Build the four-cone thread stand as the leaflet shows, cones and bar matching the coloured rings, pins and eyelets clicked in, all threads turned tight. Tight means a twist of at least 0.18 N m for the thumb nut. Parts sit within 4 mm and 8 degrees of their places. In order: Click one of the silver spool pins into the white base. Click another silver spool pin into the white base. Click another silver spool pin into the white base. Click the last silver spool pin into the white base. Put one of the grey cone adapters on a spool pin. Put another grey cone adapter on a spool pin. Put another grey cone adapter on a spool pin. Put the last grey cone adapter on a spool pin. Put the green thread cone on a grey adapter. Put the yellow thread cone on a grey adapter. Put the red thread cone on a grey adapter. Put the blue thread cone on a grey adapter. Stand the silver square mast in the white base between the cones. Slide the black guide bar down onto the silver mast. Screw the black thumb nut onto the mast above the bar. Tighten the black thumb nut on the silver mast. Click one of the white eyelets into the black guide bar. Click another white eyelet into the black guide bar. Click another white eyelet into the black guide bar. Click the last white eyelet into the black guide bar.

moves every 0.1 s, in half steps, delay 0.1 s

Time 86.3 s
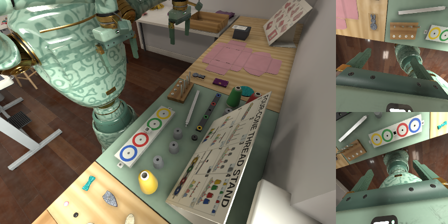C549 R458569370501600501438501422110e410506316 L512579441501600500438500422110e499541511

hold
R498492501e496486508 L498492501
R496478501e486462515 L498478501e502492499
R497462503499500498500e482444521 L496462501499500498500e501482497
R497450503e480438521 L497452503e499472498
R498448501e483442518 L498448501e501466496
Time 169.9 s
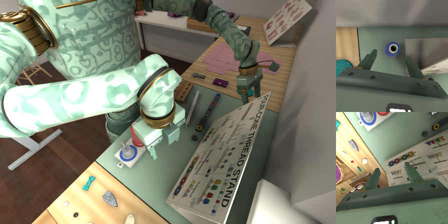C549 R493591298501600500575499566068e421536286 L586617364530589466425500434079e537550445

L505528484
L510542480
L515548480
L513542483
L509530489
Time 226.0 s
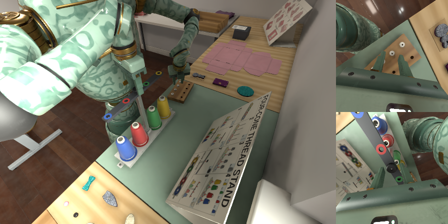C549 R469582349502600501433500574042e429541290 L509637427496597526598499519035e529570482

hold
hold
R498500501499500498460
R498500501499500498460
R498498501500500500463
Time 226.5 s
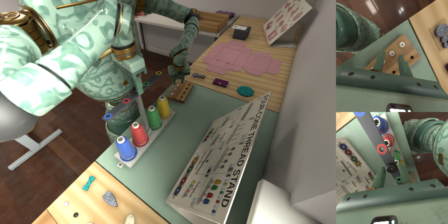C549 R469582349502600501432501574027e429542290 L509637427496597526598499519035e529570482

hold
R500498500500506500500
R498498501500544500500
R498498501501586502500
R498498501501604502500
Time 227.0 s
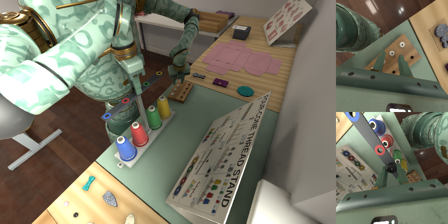C549 R469582349502600500460501592027e428538289 L509637427496597526598499519035e529570482

R498498501503608501500e496464499
R498498501503610501500
R499498503503608501500
R499498503503608501500
R498498501503608501500
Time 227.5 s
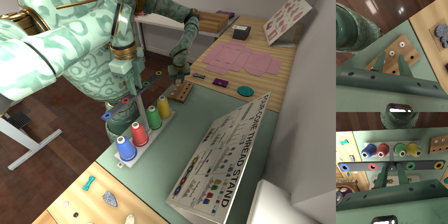C549 R469582349502600500558499582027e427527289 L509637427496597526598499519035e529570482

R498498501502608499500
R498498501502608499500
R500498500503608501500
R500498500501608502500
R498498501501608502500
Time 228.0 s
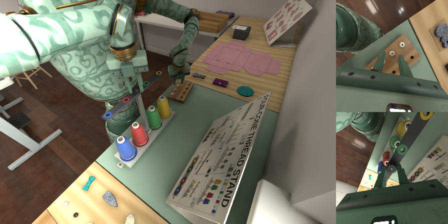C549 R469582349501600501600499494027e426516291 L509637427496597526598499519035e529570482

R498498501501608502500
R498498501501610502500e499470511
R498498501501608502500
R498498501503608501500
R498498501502608499500
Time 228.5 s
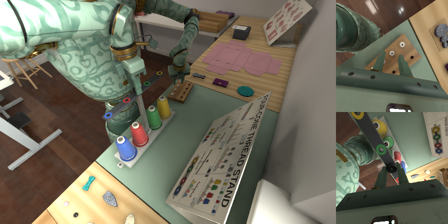C549 R469582349501600500547500412027e425507294 L509637427496597526598499519035e529570482

R499498503503608501500
R499498503503610501500
R500498500503608501500
R498498501502608499500
R498498501500608500500
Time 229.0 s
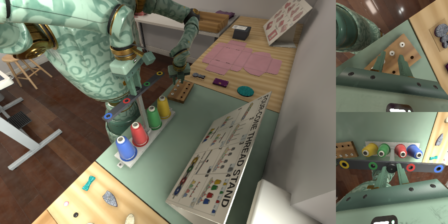C549 R469582349502600501449502414027e424496300 L509637427496597526598499519035e528570482

R500498500501608502500
R500498500503610501500
R498498501500608500500
R498498501500608500500
R499498498500600500500
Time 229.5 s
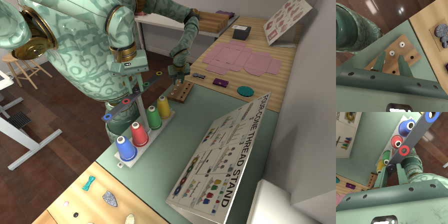C549 R469582349502600501400502499027e424484310 L509637427496597526598499519035e529570482

R499498498500562500500
R500498500500522500500
hold
hold
R498498501500500500515
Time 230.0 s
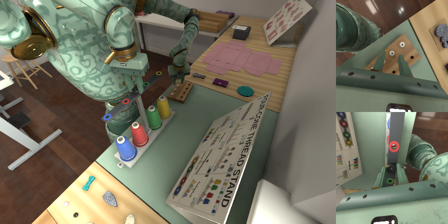C549 R469582349502600501404502527027e424481314 L509637427496597526598499519035e529570482

hold
hold
hold
R500498500500492500500
R500500500498454501500
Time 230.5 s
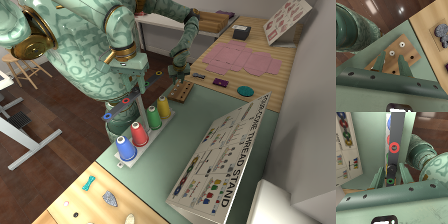C549 R469582349502600501403502525042e424481314 L509637427496597526598499519035e528570482

R498500501498414501500
R498500501500398500500
R500500500500396500500
R501500502500394500500
R501500502499394498500
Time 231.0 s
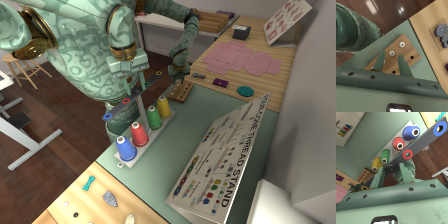C549 R469582349501600501421502439042e424492303 L509637427496597526598499519035e528570482

R498500501499394498500
R498500501500394500500
R498500501498394501500
R500500500498394501500
R501498502500394500500
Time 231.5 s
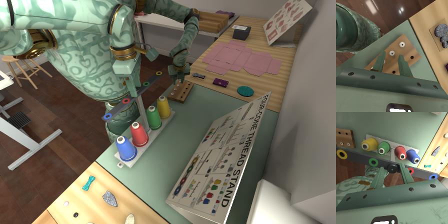C549 R469582349501600501510501400042e425503296 L509637427496597526598499519035e528570482

R500498500500394500500
R498500501499394498500
R498500501499394498500
R500500500497394499500
R501500502498394501500
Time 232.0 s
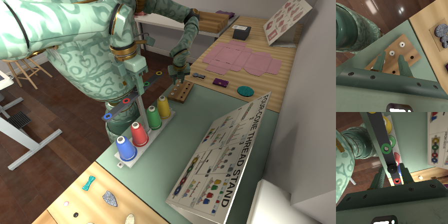C549 R469582349502600500589499455042e425513292 L509637427496597526598499519035e528570482

R501500502500394500500
R498500501499394498500
R498500501499392498500
R500498500497392499500
R500498500498394501500
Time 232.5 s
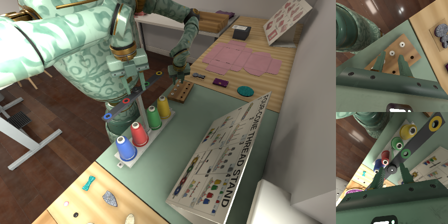C549 R469582349502600500586498551042e427523290 L509637427496597526598499519035e528570482

R499500503500394500500
R501500502499394498500
R500500500497394499500
R498500501497392499500
R498500501500394500500
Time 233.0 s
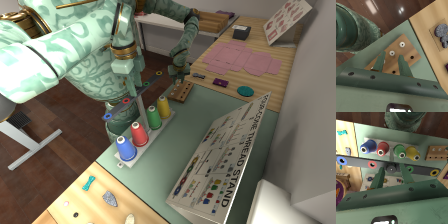C549 R469582349502600500502500600042e428533289 L509637427496597526598499519035e528570482

R500500500500394500500e505544503
R500500500499400498500
R500500500499432498500
R498500501498466501500
R499500503498484501500
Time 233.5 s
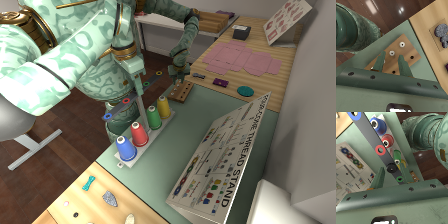C549 R469582349502600501435501576042e429541290 L509637427496597526598499519035e528570482

R501500502500488500500
R500500500
hold
hold
R498500501500500500460
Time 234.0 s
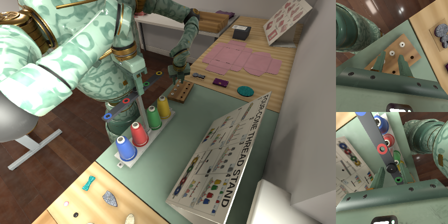C549 R469582349502600501431501573042e429542290 L509637427496597526598499519035e528570482

R498500501500500500460
R500498500500500500470
hold
R500498500500524500500
R498498501500564500500
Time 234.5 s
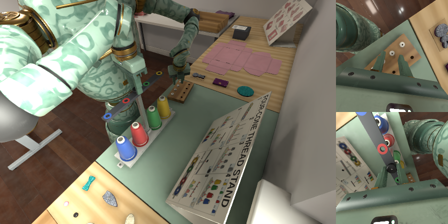C549 R469582349502600501436500577027e429541290 L509637427496597526598499519035e528570482

R498498501500592500500
R498498501501602502500e497468497
R498498501503602501500
R498498501503602501500
R499498503503604501500
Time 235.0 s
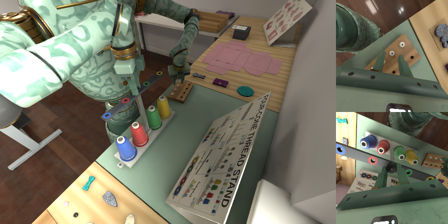C549 R469582349502600500523499597027e428532289 L509637427496597526598499519035e529570482

R499498503503604501500
R499498503502602499500
R500498500502602499500
R500498500502602499500
R500498500500604500500
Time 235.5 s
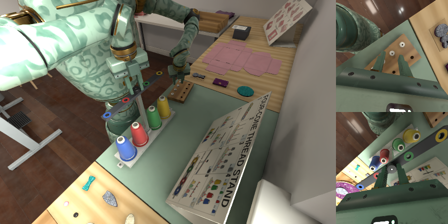C549 R469582349502600500593498536027e426521290 L509637427496597526598499519035e529570482

R498498501501602502500
R498498501503604501500
R498498501503602501500
R498498501501602502500
R498498501501602502500
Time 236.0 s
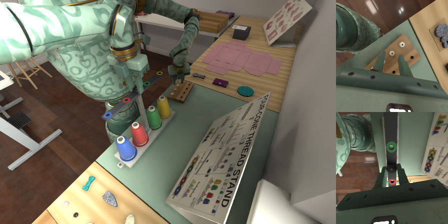C549 R469582349502600501582499443027e425511293 L509637427496597526598499519035e529570482

R498498501501602502500
R498498501501602502500e501470515
R498498501503604501500
R498498501502602499500
R499498503502600499500
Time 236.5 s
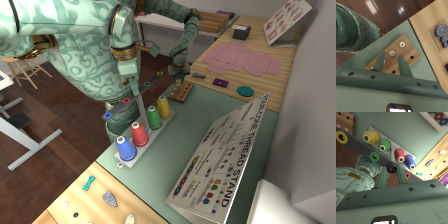C549 R469582349502600500499500400027e425502297 L509637427496597526598499519035e529570482

R501498502503600501500
R500498500503602501500
R500498500502604499500
R501498502500604500500
R500498500500580500500
